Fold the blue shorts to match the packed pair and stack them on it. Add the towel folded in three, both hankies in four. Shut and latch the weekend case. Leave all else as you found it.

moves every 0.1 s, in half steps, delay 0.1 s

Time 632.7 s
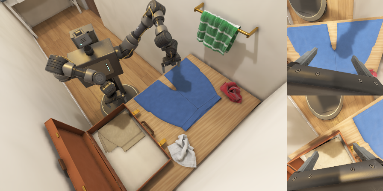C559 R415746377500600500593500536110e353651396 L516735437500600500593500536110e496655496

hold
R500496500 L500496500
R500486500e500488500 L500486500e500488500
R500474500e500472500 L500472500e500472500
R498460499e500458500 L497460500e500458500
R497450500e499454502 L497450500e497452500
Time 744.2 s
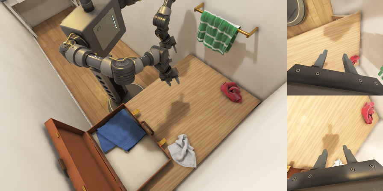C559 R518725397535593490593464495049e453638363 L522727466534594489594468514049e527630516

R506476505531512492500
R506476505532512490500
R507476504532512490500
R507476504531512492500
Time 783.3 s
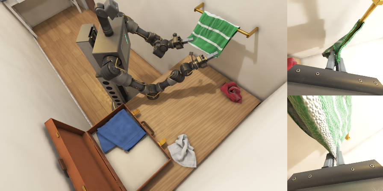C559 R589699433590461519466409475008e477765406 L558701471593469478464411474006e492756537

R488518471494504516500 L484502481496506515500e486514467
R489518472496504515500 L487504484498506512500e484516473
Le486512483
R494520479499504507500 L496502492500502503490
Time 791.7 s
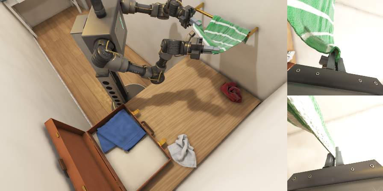C559 R568649390594493466491400497005e489717413 L554649438553500415501400501005e511691545

B500500492
B500500490
B500500490
B500500489
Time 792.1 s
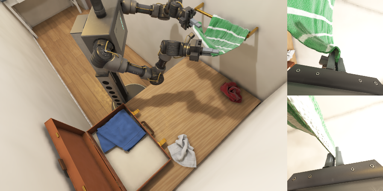C559 R566649387593493464491400497005e487717411 L554649435551500414501400501005e513691543

B500500488
B500500486
B500500485
B500500485
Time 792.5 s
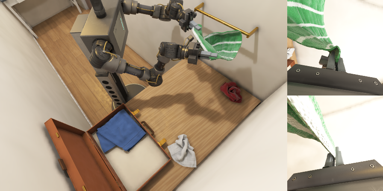C559 R563649381592493461491400497005e485717408 L552649430548500412501400500005e515691539

B500500484
B500500483
B500500482
B500500481
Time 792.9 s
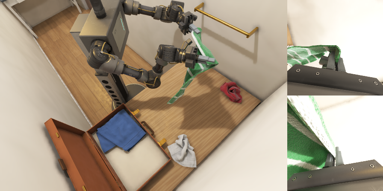C559 R559649374590493457491400498005e482717404 L550649424545500410501400500005e518691533

B500500481
R500500494 L499500502 B500500480
B500500479
B500500478
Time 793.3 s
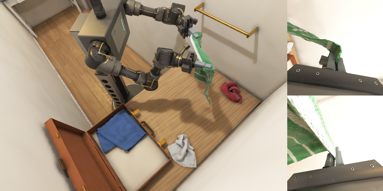C559 R553649365587493452491400498005e478717400 L547649414539500408502400500005e521691527

B500500477
B500500477
B500500476
B500500476
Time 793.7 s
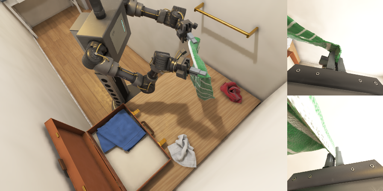C559 R545649355584493446491400499005e473717395 L542649405533500406502400500005e524691519

B500500475
B500500475
B500500475
B500500475
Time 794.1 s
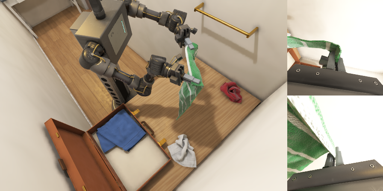C559 R536649345580493441491400500005e467717390 L537649395526500403502400500005e526691510

B500500474
B500500473
B500500473
B500500473
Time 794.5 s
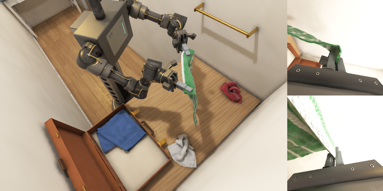C559 R528649337576493436491400500005e460717386 L532649387520500402502400500005e529691501

B499500474
B499500473
B500500473
B501500473
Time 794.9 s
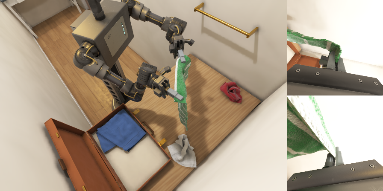C559 R515649327570493429491400501005e453717381 L523649376511500401502400500005e530691491

B500500474
B500500474
B500500474
B500500474
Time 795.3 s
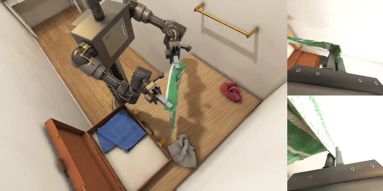C559 R503649318565493424491400501005e446717378 L515649367504500400502400500005e531691481

B500500475
B500500475
B500500475
B500500475
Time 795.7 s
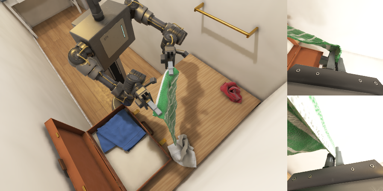C559 R492649311559493420491400502005e439717375 L507649359497500400502400500005e531691472

B500500476
B500500477
B500500478
B500500478
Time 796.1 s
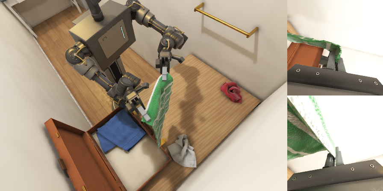C559 R481649306554493416491400503005e432717372 L500649352490500400502400499005e530691463

B500500479
B500500479
B500500480
B500500481
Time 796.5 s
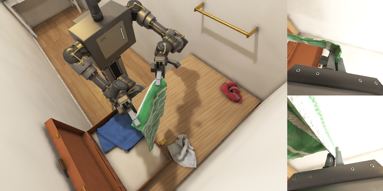C559 R469649301548493413491400503005e425717371 L491649346484500401501400499005e529691455

B500500482
R500498497 L503500505 B500500483
B500500483
B500500485
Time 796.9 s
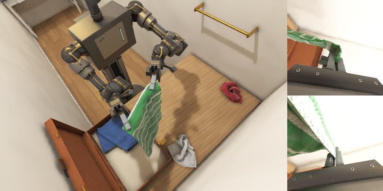C559 R460649297543493410492400504005e420717369 L484649341478500402501400499005e528691448

B500500486
B500500487
B500500487
B500500488
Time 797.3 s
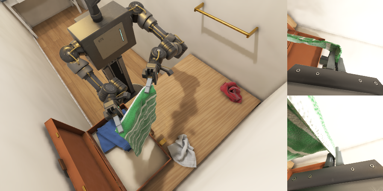C559 R453649295540493408492400504005e415717369 L478649338474500403501400499005e527691443

B500500489
B500500491
B500500492
B500500493
